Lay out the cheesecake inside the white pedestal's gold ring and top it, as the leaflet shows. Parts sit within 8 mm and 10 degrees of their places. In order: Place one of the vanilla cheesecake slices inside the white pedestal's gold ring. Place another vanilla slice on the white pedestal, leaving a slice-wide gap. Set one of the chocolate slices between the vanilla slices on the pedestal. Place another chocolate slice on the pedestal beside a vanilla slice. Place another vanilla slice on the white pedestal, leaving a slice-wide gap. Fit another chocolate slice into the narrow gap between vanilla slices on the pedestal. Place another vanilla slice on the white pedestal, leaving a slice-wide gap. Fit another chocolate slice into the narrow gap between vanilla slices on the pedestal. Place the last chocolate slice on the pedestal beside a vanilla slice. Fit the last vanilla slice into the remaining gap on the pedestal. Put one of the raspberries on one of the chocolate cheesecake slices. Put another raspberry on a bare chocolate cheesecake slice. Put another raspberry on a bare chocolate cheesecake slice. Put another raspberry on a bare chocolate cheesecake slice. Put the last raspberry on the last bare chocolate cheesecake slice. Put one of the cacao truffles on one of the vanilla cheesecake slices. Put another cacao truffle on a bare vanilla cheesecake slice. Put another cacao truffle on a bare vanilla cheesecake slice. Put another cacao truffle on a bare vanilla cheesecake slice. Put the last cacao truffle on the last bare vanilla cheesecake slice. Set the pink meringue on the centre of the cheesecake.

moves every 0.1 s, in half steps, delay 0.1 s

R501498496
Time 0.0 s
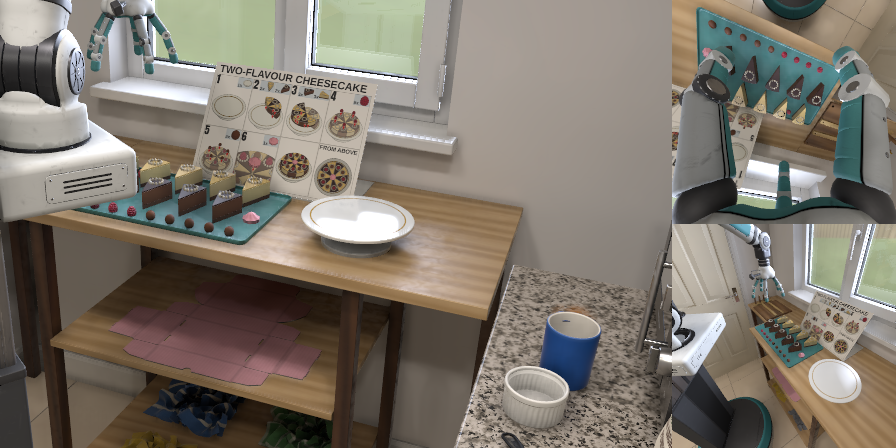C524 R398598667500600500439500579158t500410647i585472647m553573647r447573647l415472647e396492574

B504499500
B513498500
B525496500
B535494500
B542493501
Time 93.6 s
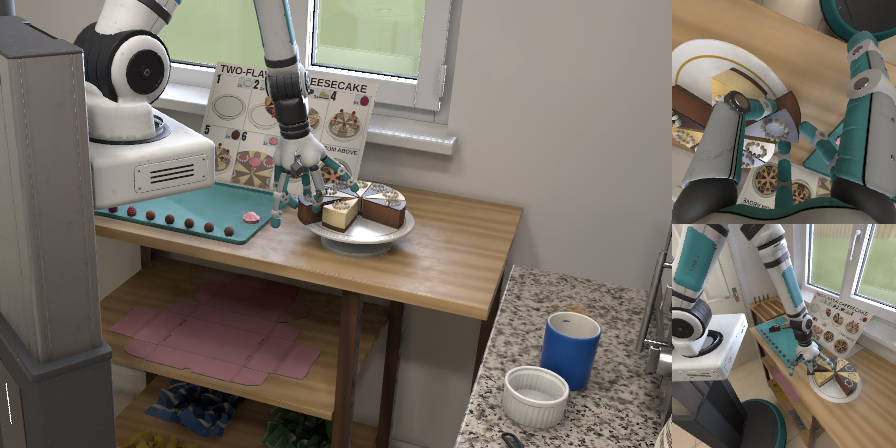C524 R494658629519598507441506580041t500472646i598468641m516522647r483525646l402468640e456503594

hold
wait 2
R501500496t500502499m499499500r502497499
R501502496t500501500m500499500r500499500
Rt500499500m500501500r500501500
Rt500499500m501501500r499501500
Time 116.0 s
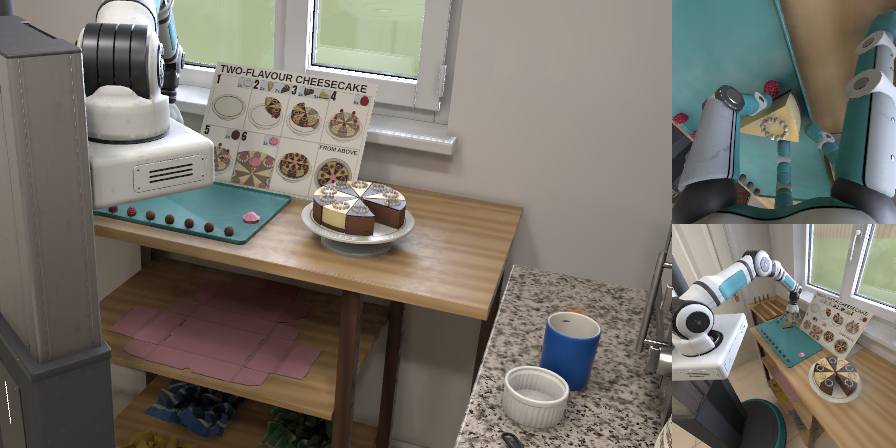C524 R401671713493598480600506494056t500464647i610464632m521529646r479529647l387463629e414553640

Rt500502500i503499497m499499500r501499500
Rt500506500m497496500r503496500
Rt500509500m495493500r505493500
Rt500508500m494492500r506491500
Rt500503500m497496500r503496500
Rt500499499m497496500r500500499
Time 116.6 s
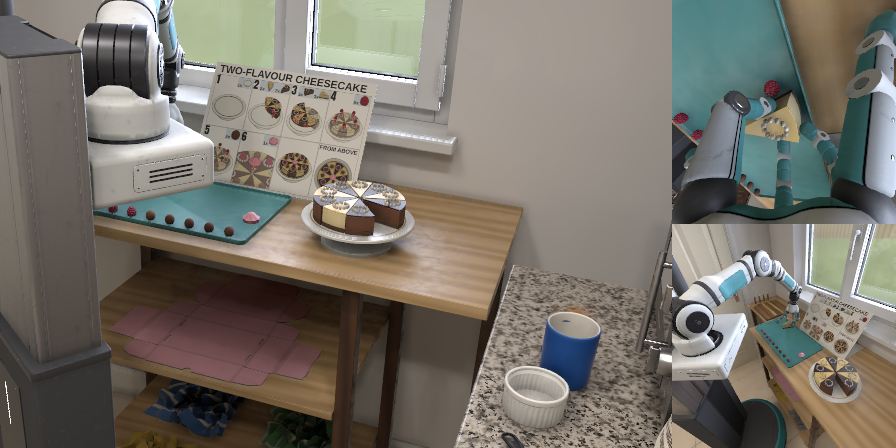C524 R401671713493598481600506494042t500471647i610464632m517523647r482524648l387463629e414552640

Rt500505498i502499498m499498499r503497498l501500501
Rt500507497i499500500m498498498r504495497l506502505
Rt500507498i498501502r504495498
Ri497501502l506502505
Ri498501501m498497499l506502505
Ri498501501l506502505
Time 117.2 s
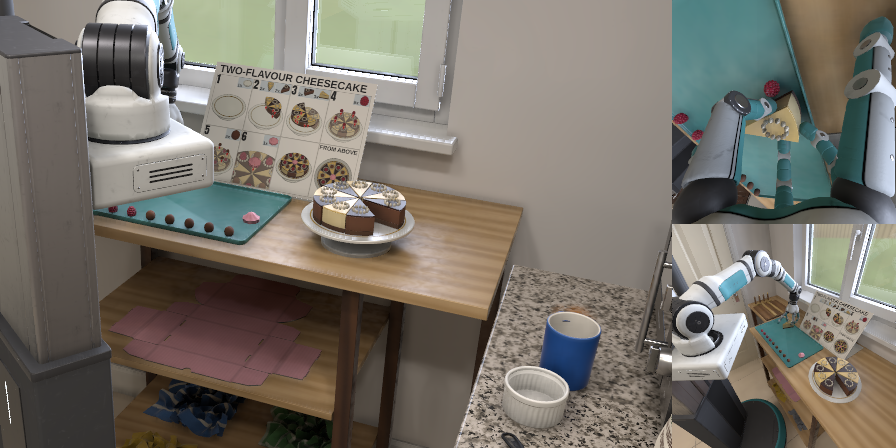C524 R401671713493598481600506494041t500472646i606465635m517523646r483524647l393465634e414552640

Ri495502503l506502504
R498494498i494502504l505502503
R498480498
R501458496i496501503r502496499l503501502
R509426489500504500500
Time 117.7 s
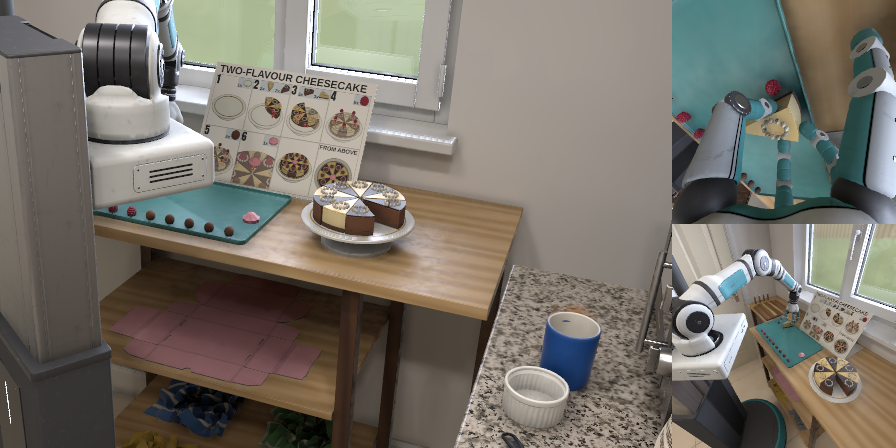C524 R401669713493598480600506494040t500473646i599468639m517522646r483523647l401468639e414552640

R520402482500510500500
R542400467500518500500
R565414452500528500500
R582438440500536500500
R591460433498542500500
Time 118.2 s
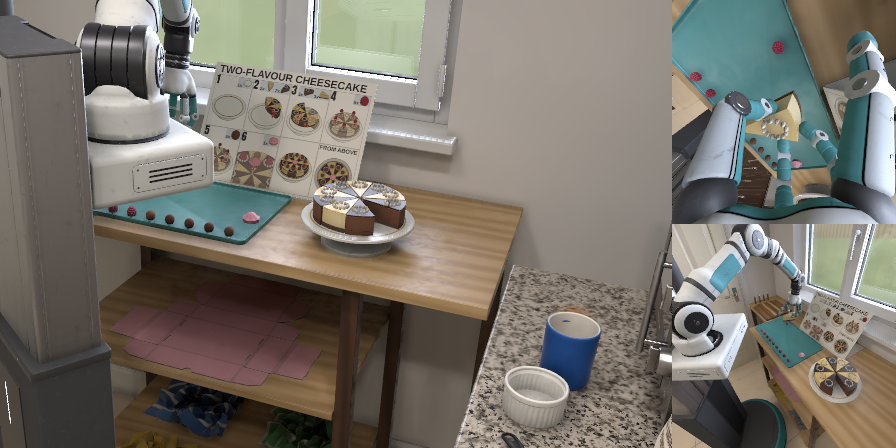C524 R414646703489598483596507474039t500473646i598468641m516522646r483523647l402469641e422526629

R596478428498544500500
R598488428498544500500
R598492426498542500500
R598494426500542500500
R596494426500544500500
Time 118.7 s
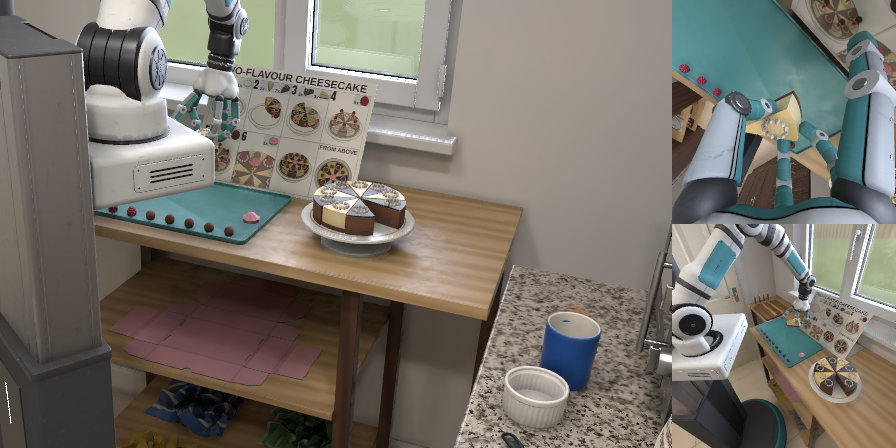C524 R438643687483598488581507441039t500473646i598468641m516522646r483523647l403469641e433515620

R596494426498544500500
R598494426498544498500
R598494428500544498500t500503499m497498499r503496498
R598494426500544500500
R598494426498544500500
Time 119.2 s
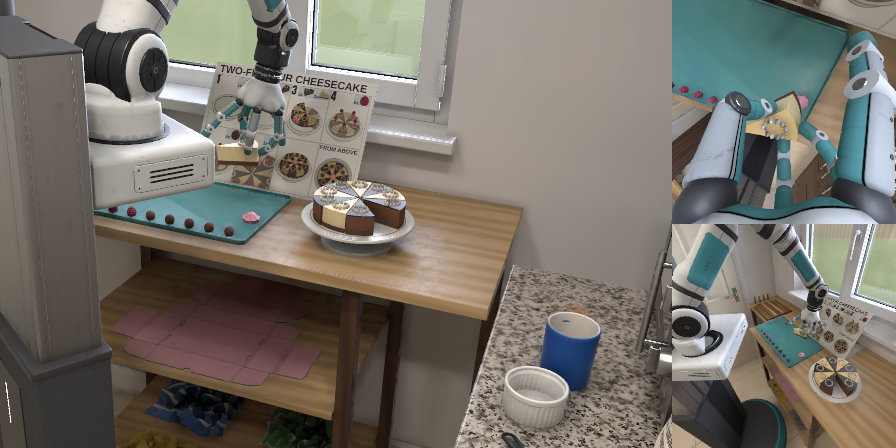C524 R467642666479598497546507411039t500473646i598468641m516522646r483523647l403469641e448506605

R598494426498542500500
R596496428500542498500
R596496426500544498500
R596494426498544498500
R596494426498544500500
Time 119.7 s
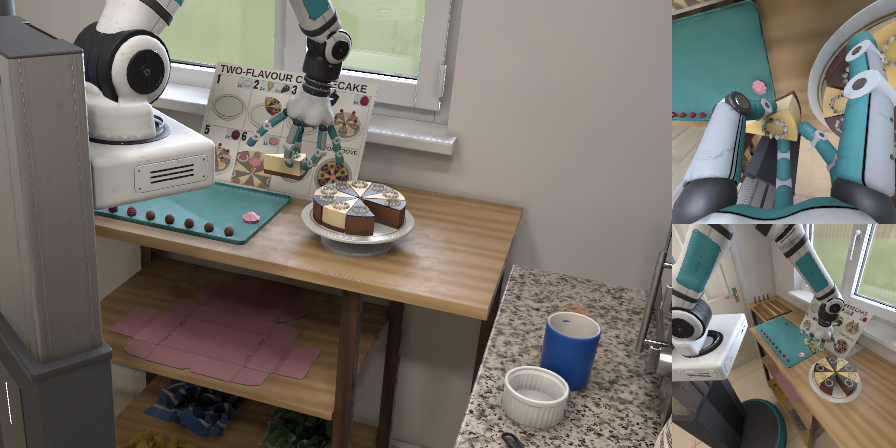C524 R493641647480598505507506400039t500473647i598468641m516522646r483522647l403469641e459504594

R598494428500544500500
R598496428500544500500
R596496426498542498500
R596496426498542498500
R596498428500544498500m499497499
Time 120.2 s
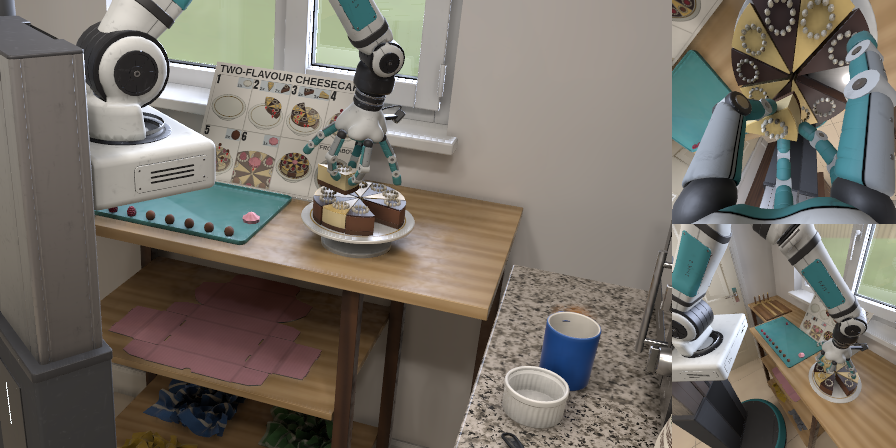C524 R517641630482598512471506405039t500473647i598468641m516522646r483522647l403469641e468505586

R591502431500542500500
R581508438500536500500
R556512457498526498500
R529512477498514498500
R509506491
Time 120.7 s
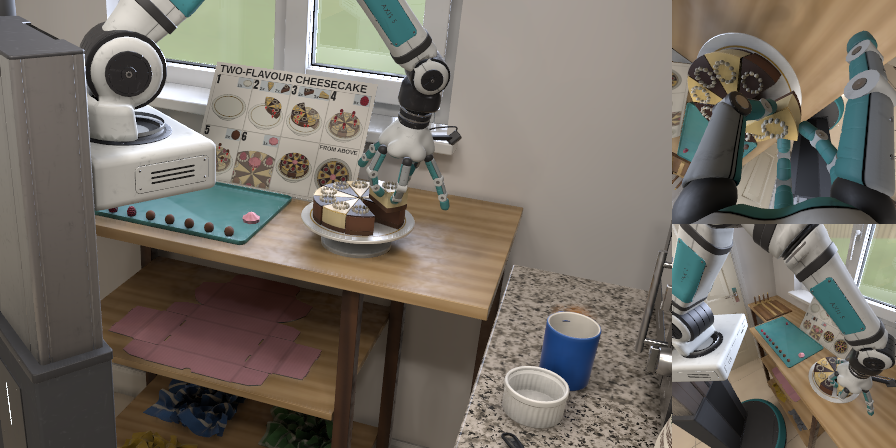C524 R537643615487598516442506419038t500473647i598468641m516521646r484522647l403469641e478509578

hold
hold
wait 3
R498498500
hold
R498498500
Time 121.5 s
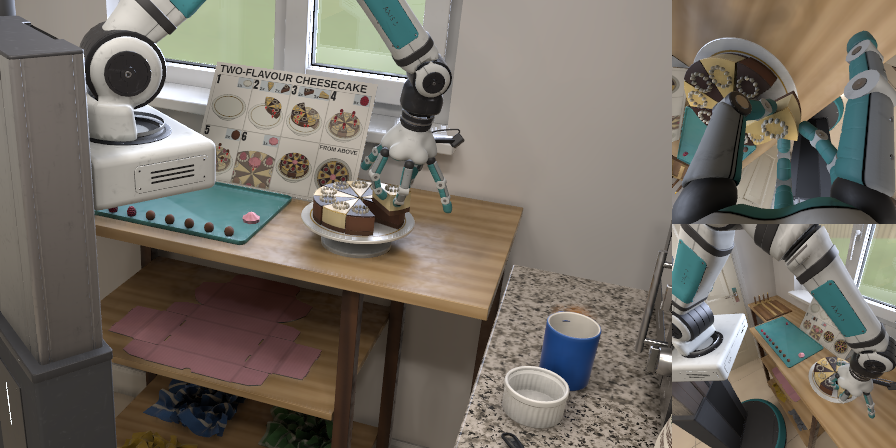C524 R538644615488598516442506419038t500473647i598468641m516521646r484522647l403469641e479510578

R498498500
Rm497498499r502497499
hold
R498502498
R499522496502500500500
R499542494
R499550496
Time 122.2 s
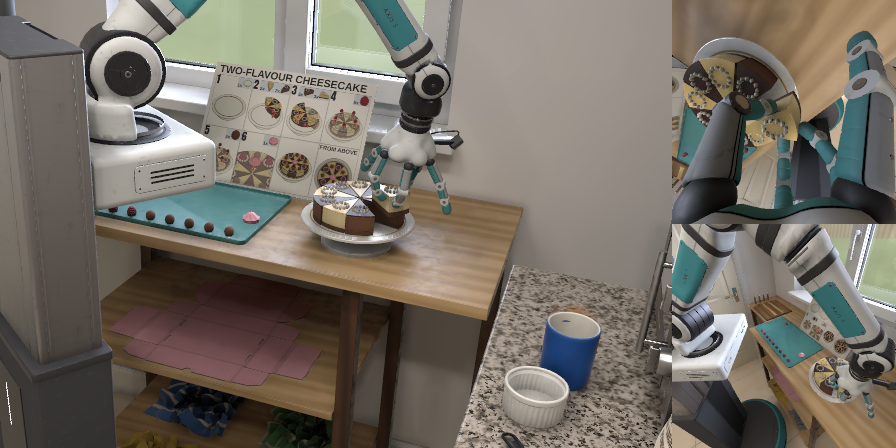C524 R538646615488598517442506419038t500473647i598468641m516522646r483522647l403469641e480511578

R498546498
R498534498
R498522498
hold
R498502500
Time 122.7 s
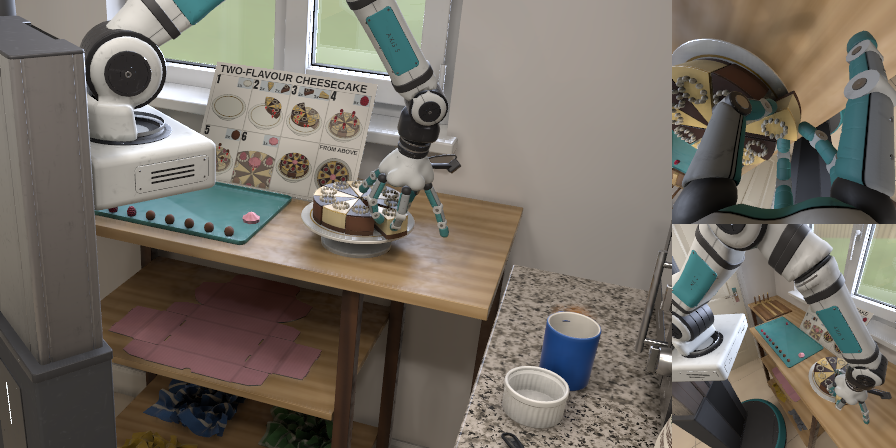C524 R538657615487598517442506419038t500473647i598468641m516522646r483522647l403469641e485517580

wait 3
Rt500502499m499499499r501499499
R498500498t500501500m500499500r500499500
Rt500499500m500501500r500501500
Rm501501500r499501500
Rt500499500
Rt500499500m501502500r499501500
Rt500495500i501500499m503504500r497504500l499500499
R498498498t500495499i508498495r497505499l492497495
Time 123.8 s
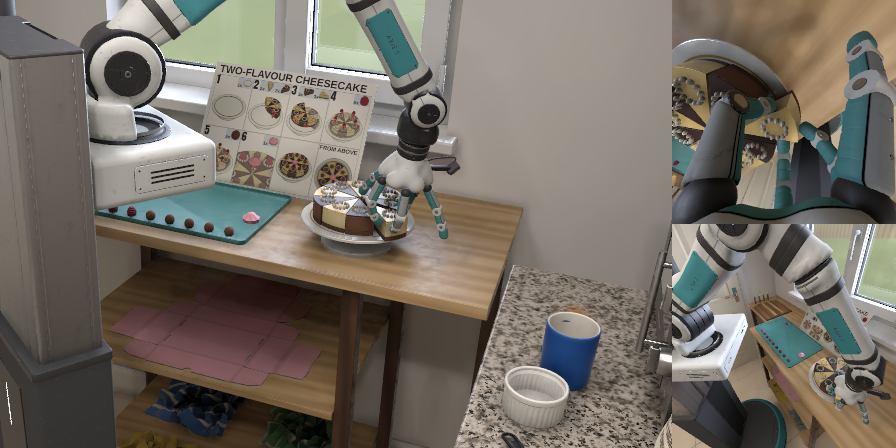C524 R538658615487598517442507419043t500471647i598468641m517523646r482524647l403469641e485518580

R498496498i511496492r498503499l489496492
R500492498t500499500i511496491r500501500l489496492
R501480496i508497493l492497493
R505468491
R518474470500502500500
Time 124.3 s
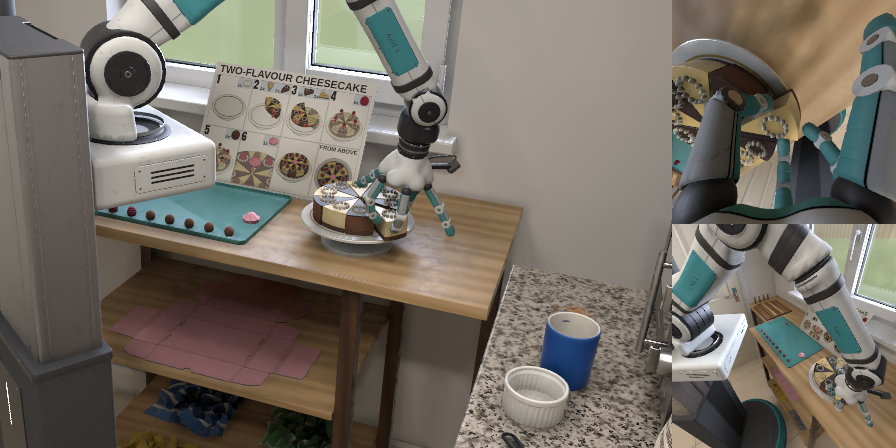C524 R538655614487598517442507419051t500466647i610464631m519527646r480527647l389464631e484516579

R530488455500504500500l497499497
R525498465i501500499
hold
hold
hold
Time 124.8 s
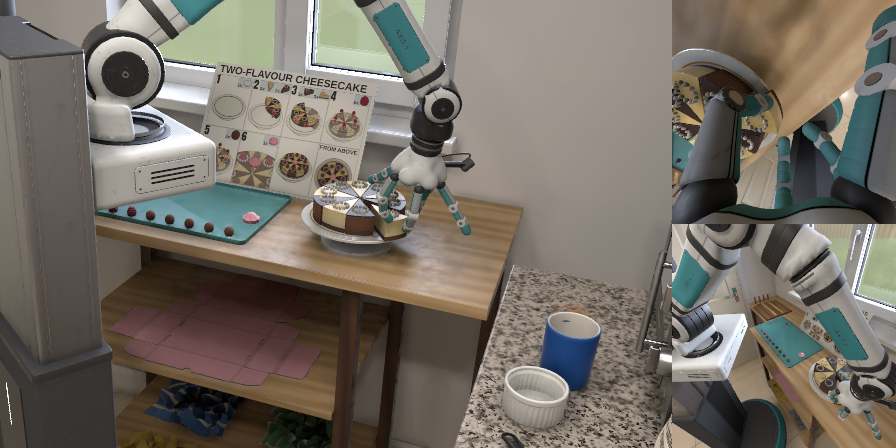C524 R543653608488598517440507420051t500466647i612463629m519527646r480527647l389464630e485516575

hold
R501520496t500502500m499499500r501498500l499500499
R499538496500502500500t500505500m497496500r503496500
R493530507t500505500r503496500
R486508518t500505500m497496500r503496500
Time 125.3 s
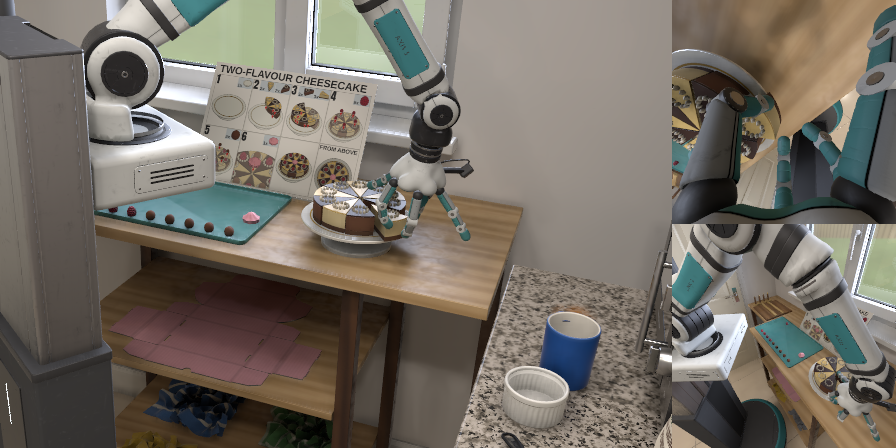C524 R543658608487598517440506420046t500469647i613463629m518525647r482525647l389464631e488519577

R479498526t500503499i499500501m498498499r502497499
R477498525t500505498i495502505m498497498r503496498l501500501
R481498524i494502505m498497499l503501502
R486498518i494502505r502497499l504501503
R491498511i495502504l503501503
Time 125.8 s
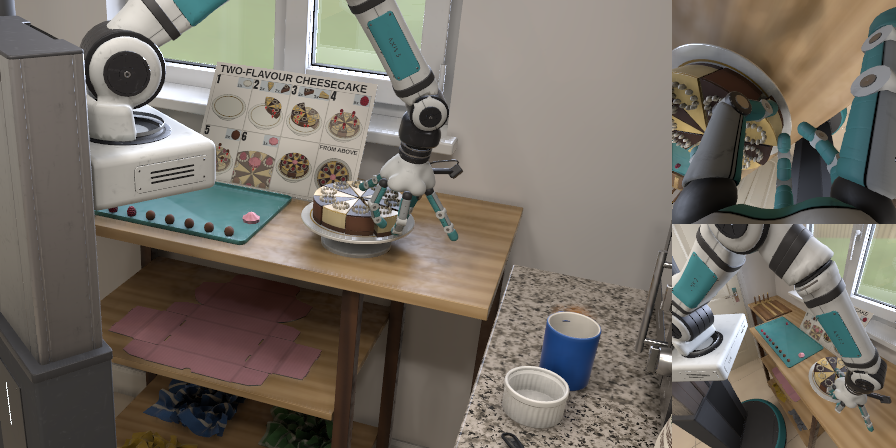C524 R538658614488598517440506420034t500476645i608465633m515520645r485521645l392465634e486518580

Rt500501500i494502505l506502505
Ri494502504l505502504
Ri497501502l502501501
Rl499500499
Rt500499501m500501501r499501501l499500499
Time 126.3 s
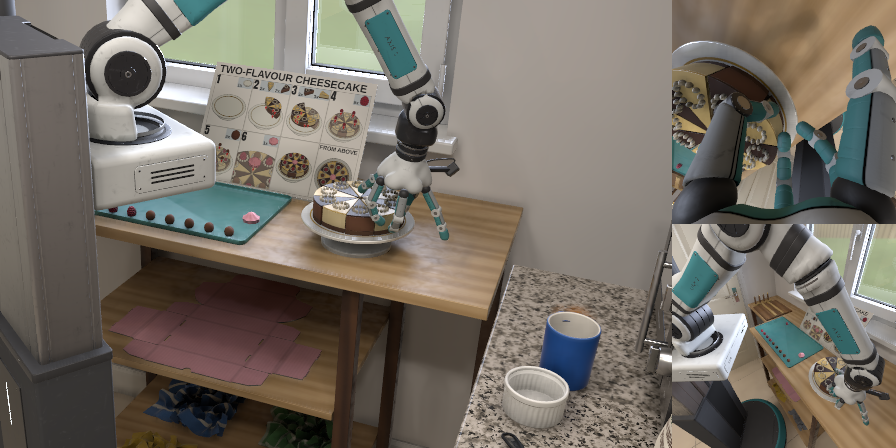C524 R537658615488598517440506420032t500477645i601467639m514520645r486519645l398467638e485518580

R500496498i502499499m501501501
R503482492t500498501i504498497r499502501l498499498
R503464488t500497501i508497494m502502501r498502501l493498495
R488446500498496498500t500496501i509497492m502503501r498503501l491497492
R463436521498490498500m502503500
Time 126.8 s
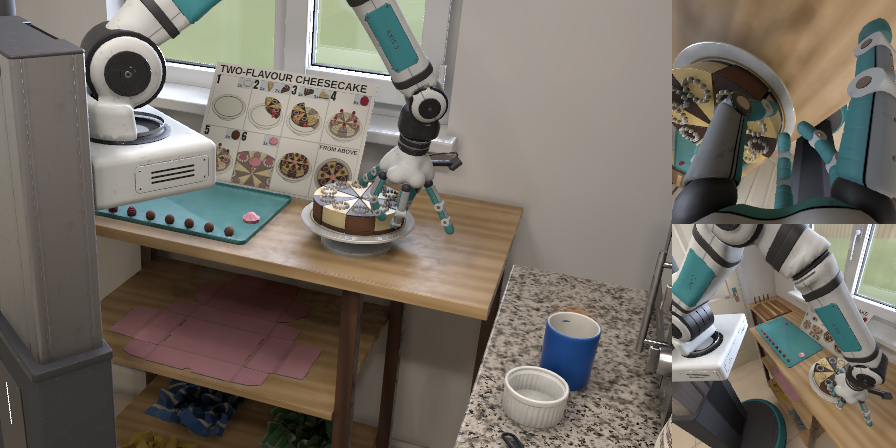C524 R538653614488598517440507420036t500474646i607465634m516521647r485521646l392465634e484516579

R432450544498484498500t500498500
R410472559496480498500i504499496r499501500l498499498
R401490566496478498500i504499496l498499498
R401498566496478499500
R401502564498478500500l496499496
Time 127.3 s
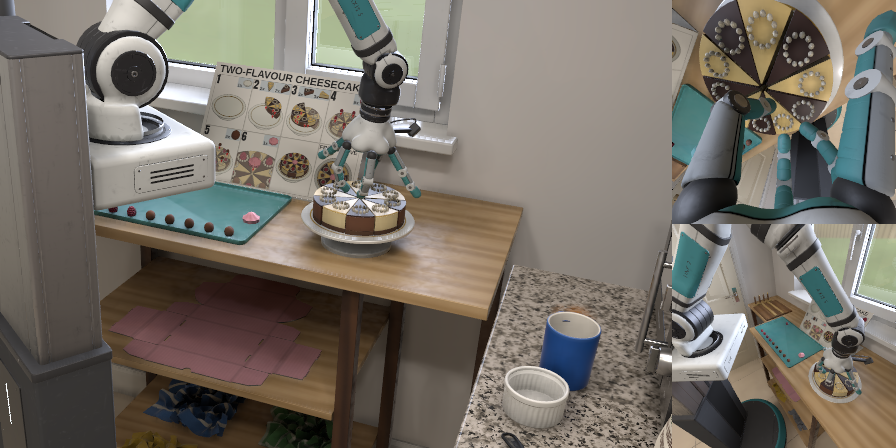C524 R518645628489599512454506411041t500471646i609464632m517523646r483523647l391465633e470506584

R401502564498478498500
R401502564498478498500
R401502564498478498500
R403502566500478498500
R403502564500478498500
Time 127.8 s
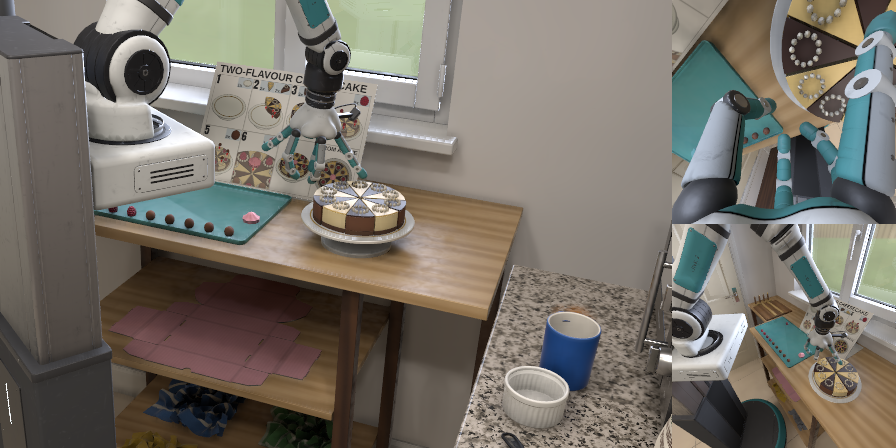C524 R491646646489599507473504404042t500471646i609464632m517524646r483523647l391465633e458503593

R403502562498478498500
R401502564498478498500
R401502564500478498500
R401502564500478498500
R403502564501478496500
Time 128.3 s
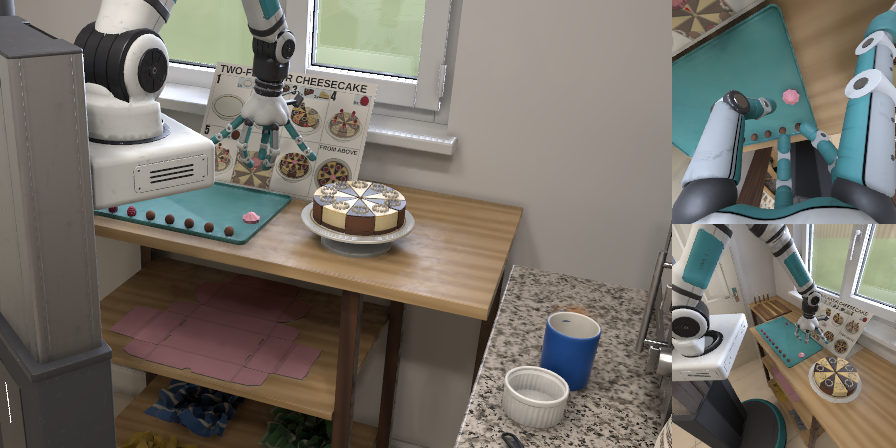C524 R465647664491600503494503400042t500471646i609464632m517524646r483523647l391465633e446504603

R403504564501478496500
R401502564500478498500
R401502562500478498500
R403502564500478498500
R403502564501478496500
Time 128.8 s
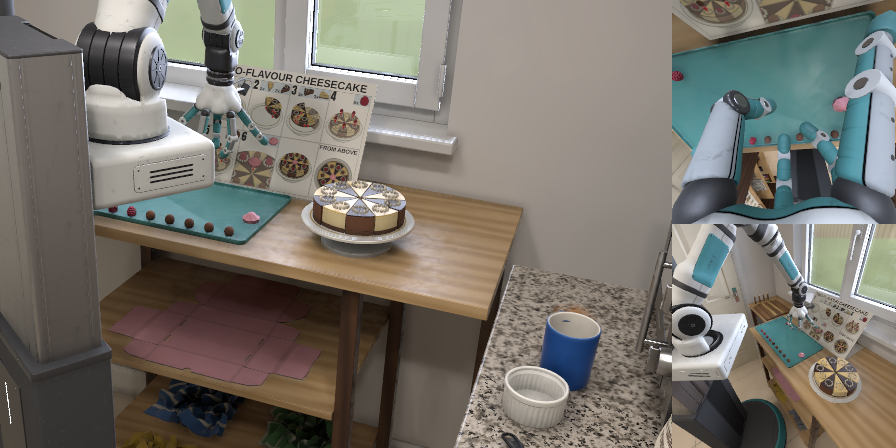C524 R438648682494600501514502401042t500471646i609464632m517524646r483523647l391465633e433508613

R401502564501478496500
R401502562500478498500
R401504562502478498500
R403508564502478496500
R403516562501478496500
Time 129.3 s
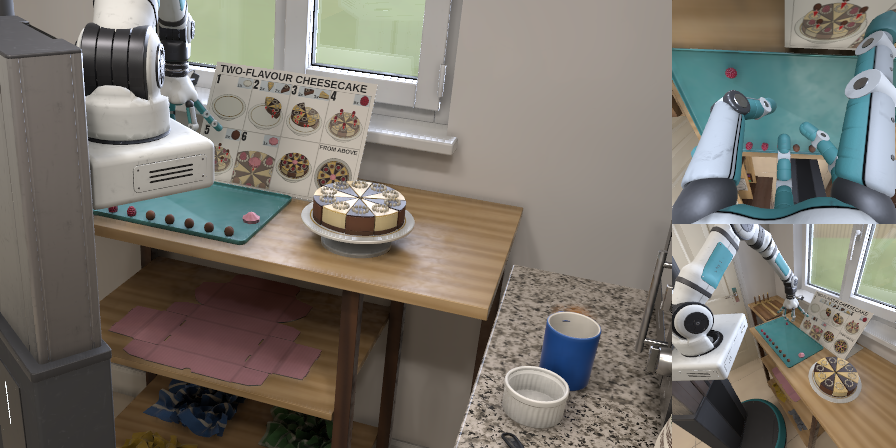C524 R412650699498600500535501406042t500471646i609464632m517524646r483523647l391465633e419517623

R408526559500478498500
R423542549502482498500
R443552535502488498500
R467544518502494500500
R489528507
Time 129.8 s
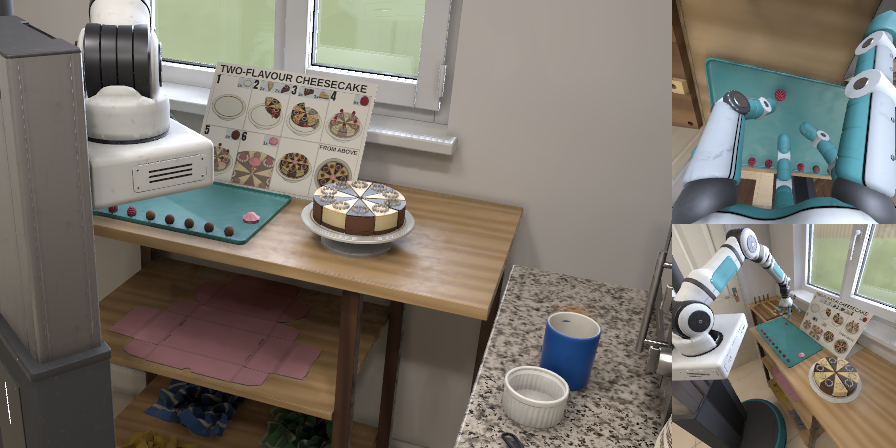C524 R392661713501600499549499413042t500471646i609464632m517524646r483523647l391465633e407536633

R500510500
R501502496502500500500
hold
hold
hold
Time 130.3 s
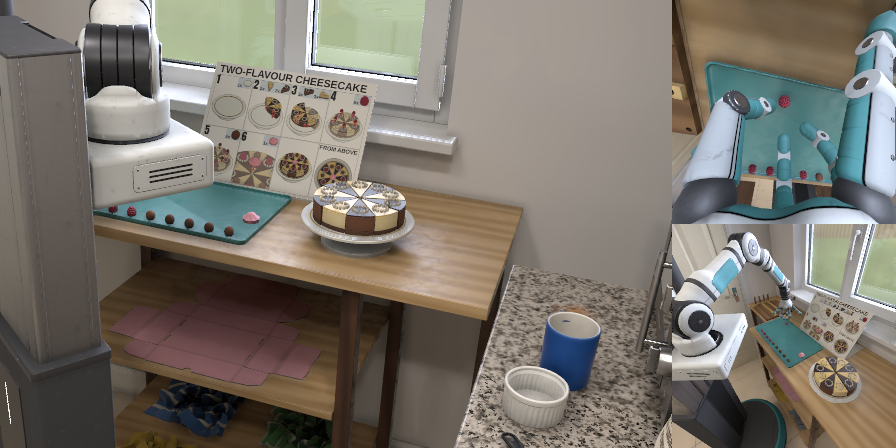C524 R391663713501600500549500413042t500471646i609464632m517524646r483523647l391465633e407537634

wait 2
R502498496
hold
R501496496
R501496496
hold
R500502498t500501500m499499500r501498500
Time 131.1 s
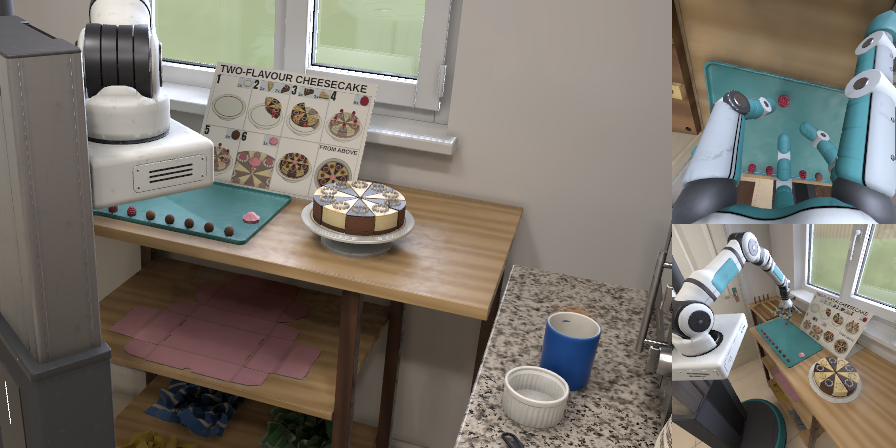C524 R392663713500600500549500413042t500471646i609464632m517524646r483523647l391465633e407537634

R498522498t500505500m497496500r503496500
R498544498
R498552498t500501500i503499497m499499500r501499500
R500548498500498500500t500504498i501500499m498497498r503496498l498499498
R501536496t500501500i503499497m500499500r501499500l496498496
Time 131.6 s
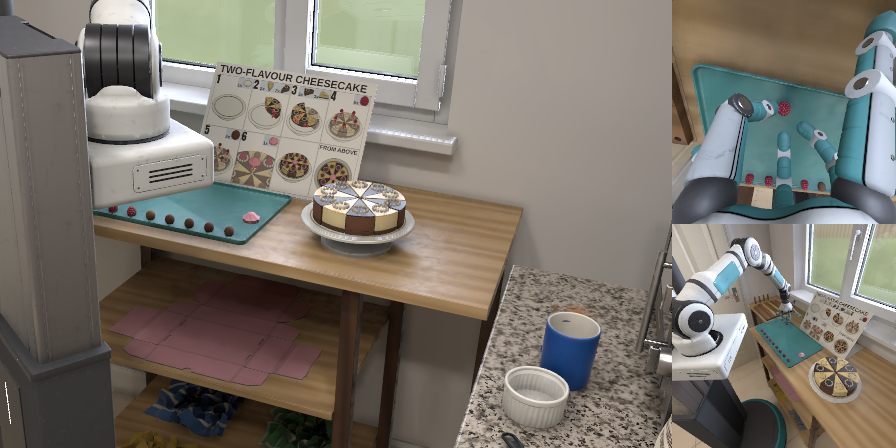C524 R391671713501600500549500413034t500476646i609464632m515520646r485520647l391465633e406542636

R501524496m499499500
Rt500499501m500500501r499501501
R498500498l496499496
hold
Ri504499496
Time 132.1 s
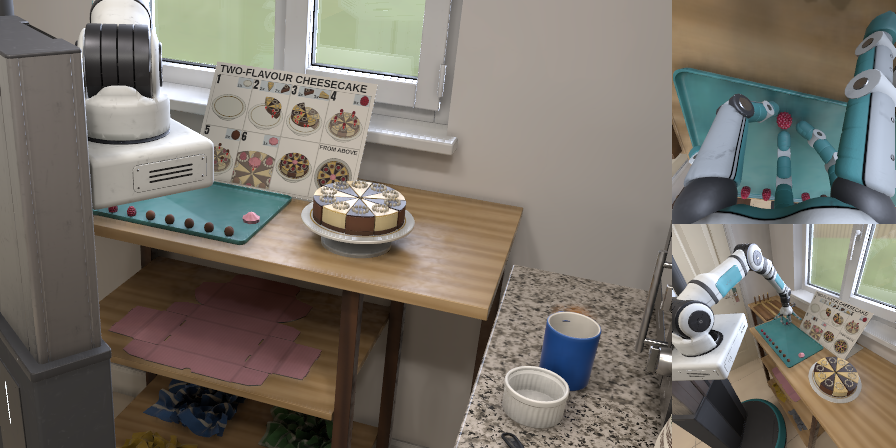C524 R391677713500600500550500413032t500476646i609465632m514519646r486519647l389464631e406547637

Rt500501500m499499500r501498500l498499498
Rt500505500m497496500r503495500
Rt500508500m495493500r505493500
Rt500511500i503499497m494491500r507491500l498500498
Rt500505500m497496500r504495499
Rt500503500m498497500
Rt500503497i502499498m498497497r503497497l499500499
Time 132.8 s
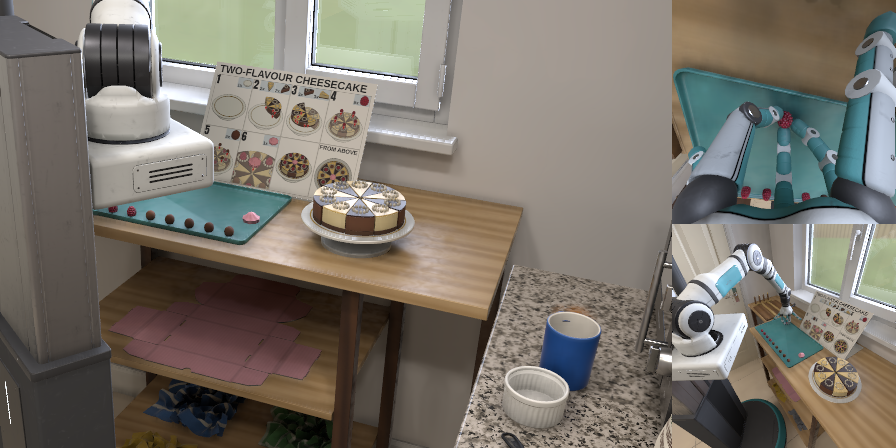C524 R391677713500600500550500413016t500485647i609465632m510513648r491513648l389464631e406547637

Ri500500499l501500501
Ri499500501l502500501
Ri499500501l502500502
Rm498498499r502498499
Rl504501503
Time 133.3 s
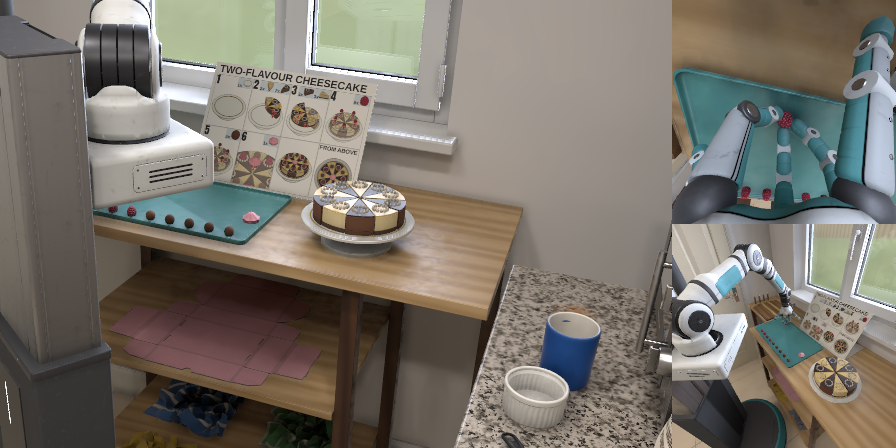C524 R391677713501600500550500413015t500484646i607465635m510513646r491512647l392465634e406547637

Ri499500500l503501502
R501494496
R501480496t500503499r502497498l503501502
R500458498i496502503
R504426497
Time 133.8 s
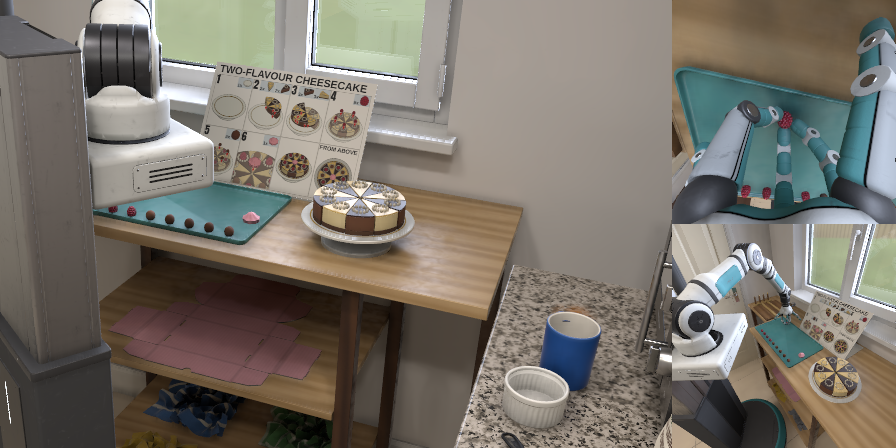C524 R391674713501600500550500413016t500484646i606465635m510513647r491512647l396466637e406544636

R513404490
R531394482
R548398472
R570416460
R587436453
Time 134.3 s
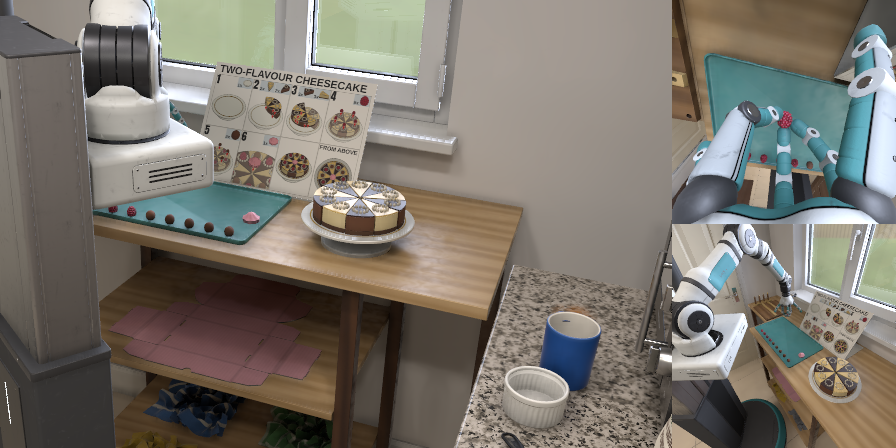C524 R398652710500600501550500413015t500484646i602467638m510513647r491512647l398466638e410527629

R599460448
R604476445
R604490443
R604494443
R606496443
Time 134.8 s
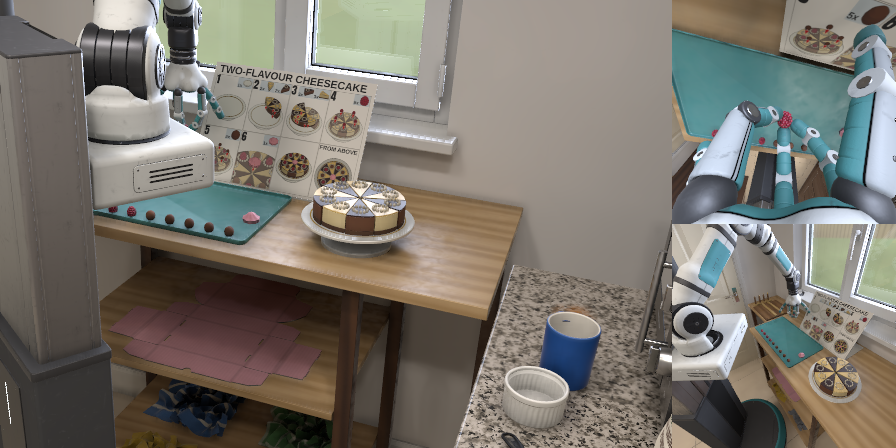C524 R423642697500600500550500413015t500484646i602467638m510513647r491512647l398466638e423513619

R606496443500502500500
R606496443
R604496441
R604494443
R604494443
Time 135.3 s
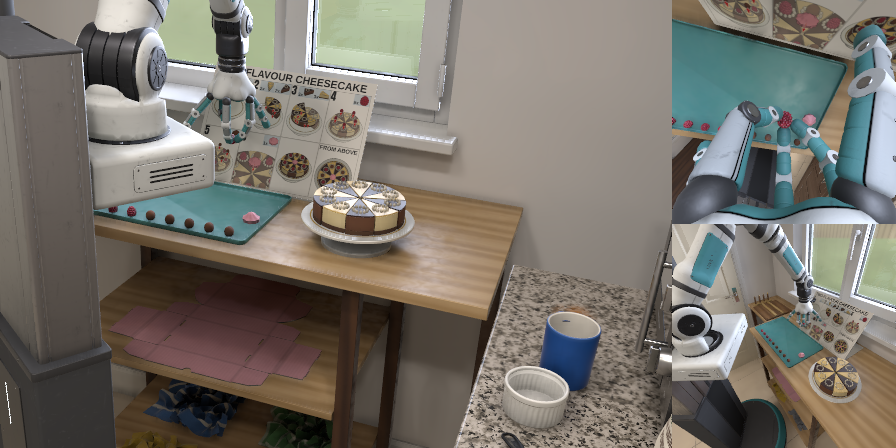C524 R452642682499600501549501413015t500484646i602467638m510513647r491512647l398466638e435507611

R606496443
R606496443
R606496441
R604496443
R604496443
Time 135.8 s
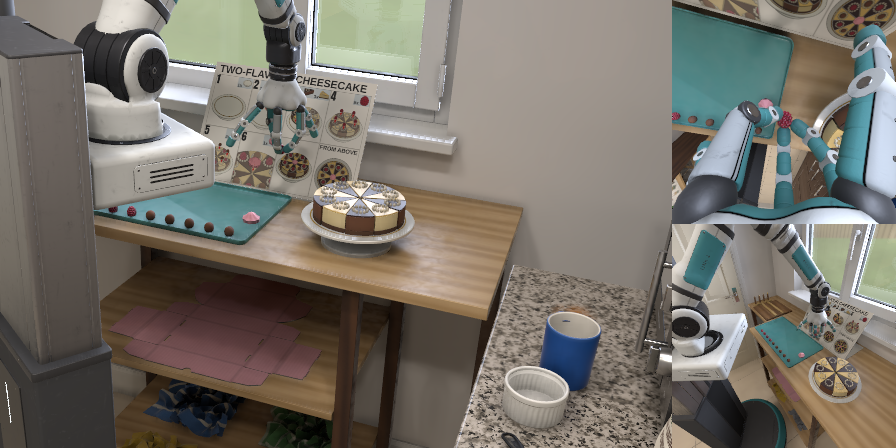C524 R480641668499600501549501413015t500484646i602467638m510513647r491512647l398466638e448505604

R604498443
R600504446498500500500
R589510451
R559512465
R531512480
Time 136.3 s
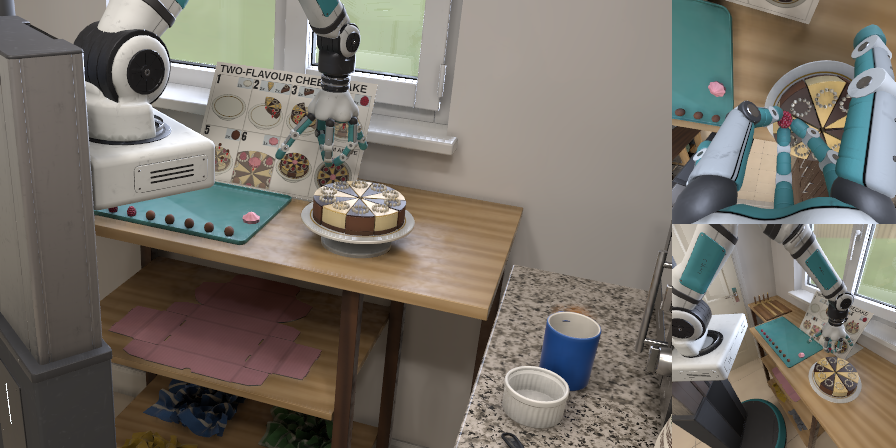C524 R507642654499600500549500413015t500484646i602467638m510513647r491512647l398466638e460508599

R509508491
hold
hold
hold
hold
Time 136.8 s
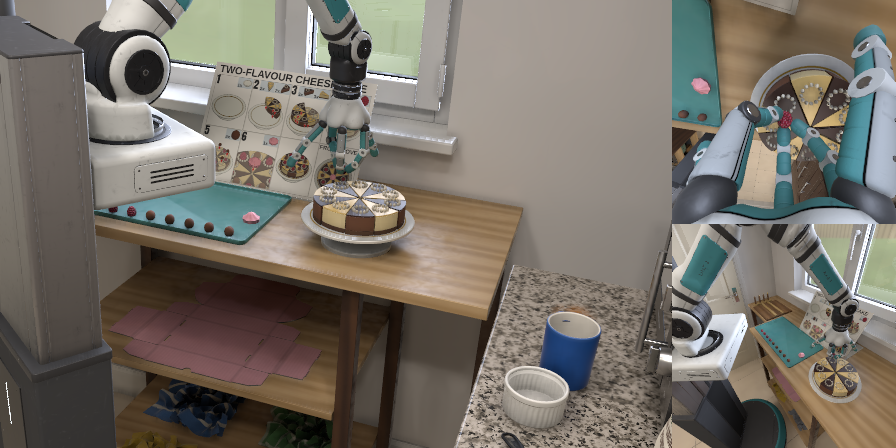C524 R511644651500600500549500413015t500484646i602467638m510513647r491512647l398466638e463509599

R500516498
R500534498
R500534498502500498500
R500522500502500498500t500504498r501498499
hold
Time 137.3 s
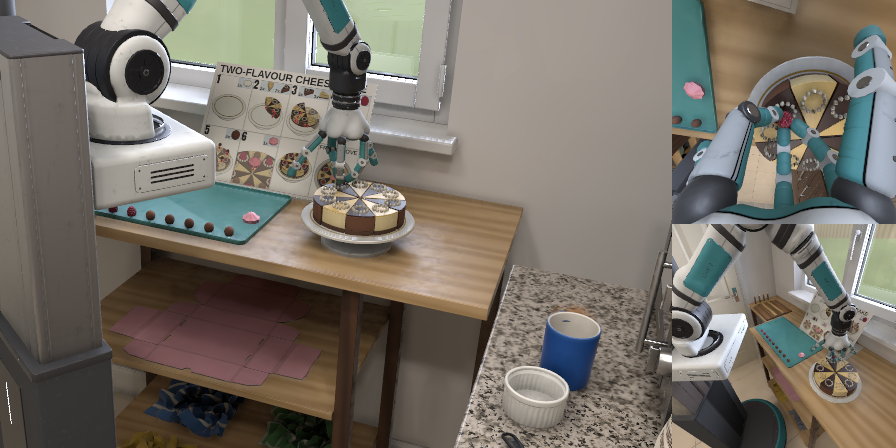C524 R512650652500600500549500413015t500484646i602467638m510513647r491512647l398466638e465512601

hold
hold
R501498496
Rt500503499m498498499
R500500498t500501500m499499500r500499500
R500502498t500499500m501500500r500501500
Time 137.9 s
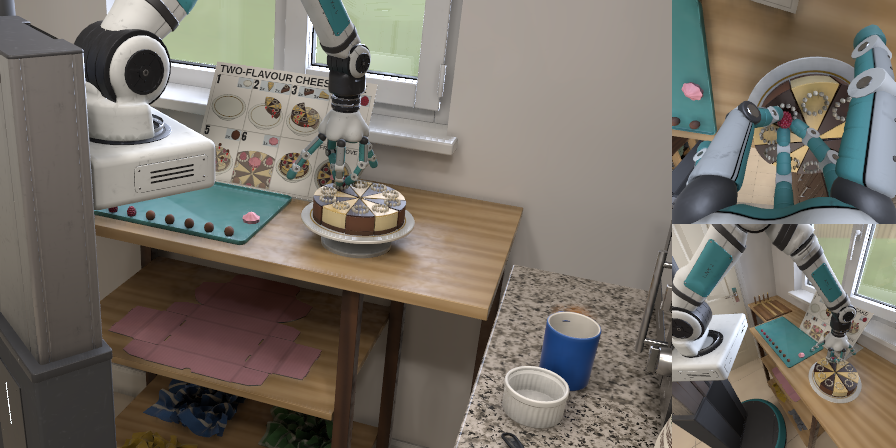C524 R511651652500600500549500413016t500485647i602467638m510513647r490512647l398466638e465512601

R500502498m501501500r500501500
Rt500499500r499501500
Rt500499500m501501500r499501500
Rt500497500m502503500r498503500
Rt500495500i503499497m502504500r496506500l497499498
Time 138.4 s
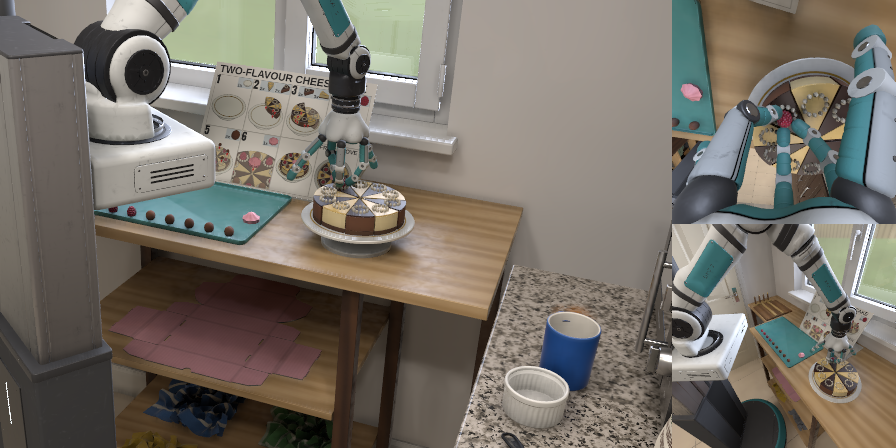C524 R512652652500600500549500413019t500483647i602467638m511514647r490513647l398466638e465513601

Rt500500499i506498496m499500500r498503500l494498496
R498496498t500498500i506498496m501502500r498504500
R498494498t500496500i506498495m502503500r498503500l495499496
R498480498i504498496l496499496
R494466497500498500500t500497500i504499496l496499496
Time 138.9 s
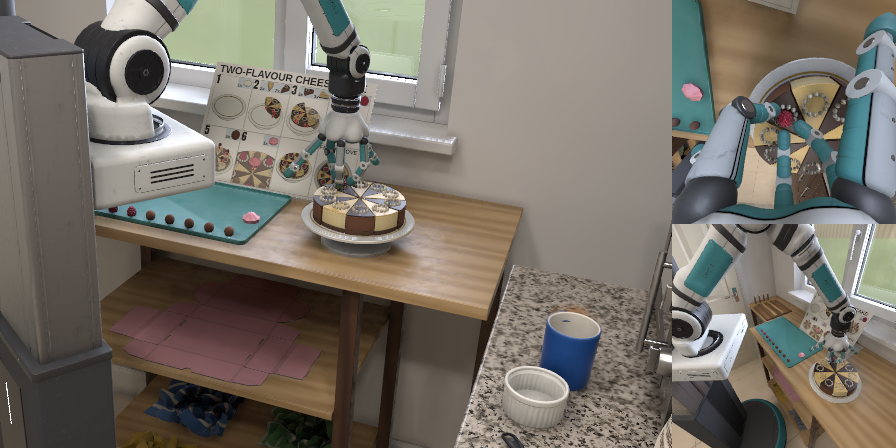C524 R511651652500600500549500413029t500478647i609465633m513518647r486519647l391465633e465512601

R466460500500494500500i504499496
R429464503500488500500
R400476509500484500500i504498496
R386492510500482500500i504498496l499500499
R384506509500480502500
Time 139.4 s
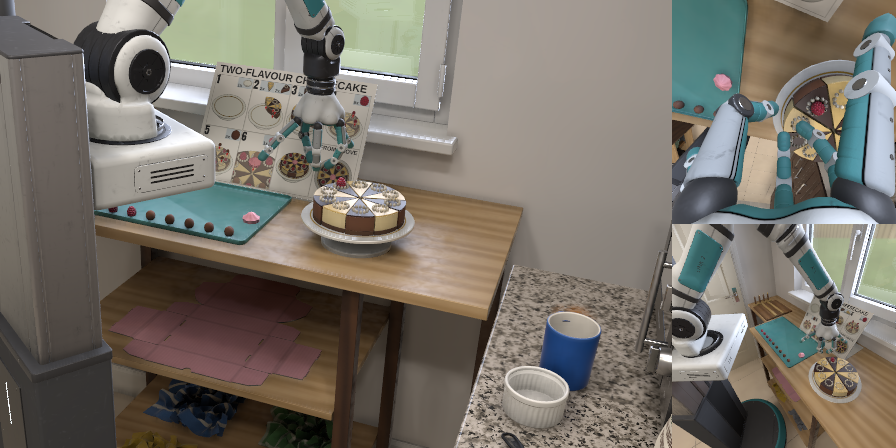C524 R492643654501600500559500419032t500476647i609465633m514519647r485520647l388464629e453504599

R384510509500480502500
R384512509500482502500i504499496r501500500
R384514509500482500500
R384514509502480500500
R384512509502480502500i503499498
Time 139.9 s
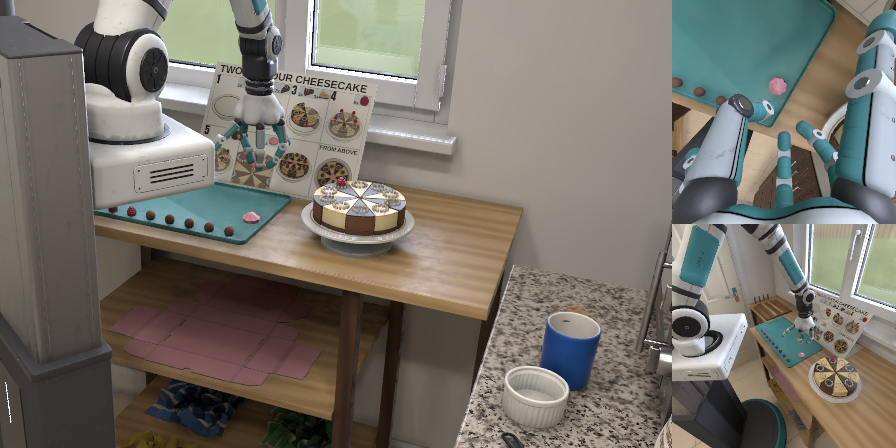C524 R461647657501600500572499431032t500476647i610464632m514519647r486520647l387464629e440501602

R384512507500480502500
R384514507500480502500i503499497
R384514509500482502500i502499498
R384514509500482502500
R384512509502480502500
